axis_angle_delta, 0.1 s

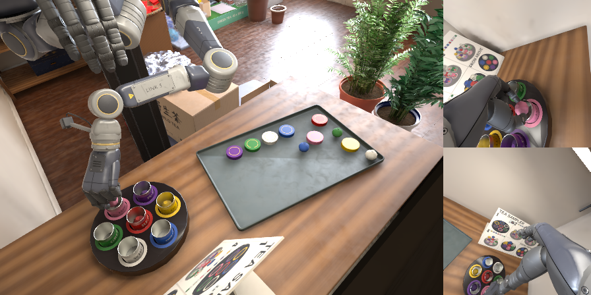R 532 -70 469, 0 0 -100, 100 0 0, 96, tips 15 -12 123, 21 106 124, 4 106 125, -13 107 122, -28 104 102. L 466 -201 81, 3 -2 -100, -77 64 -4, 14, tips 15 -26 124, 15 -65 125, 7 -45 63, -10 -43 56, -22 -42 51. Base. Camera 934 -98 624, -62 29 -73, 49 87 -8

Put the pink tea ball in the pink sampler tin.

right position: 0.0 0.0 0.0; rotation: 0.08 -1.00 0.04 0.1
left position: 0.0 0.0 -0.3; gripper: 0.0; thumb: 0.0 -0.1 -0.1; index: 0.0 0.1 0.0; middle: 0.0 0.0 0.0; ring: 0.0 0.1 0.0; little: 0.1 0.1 0.0
base: 0.0 0.0 0.0
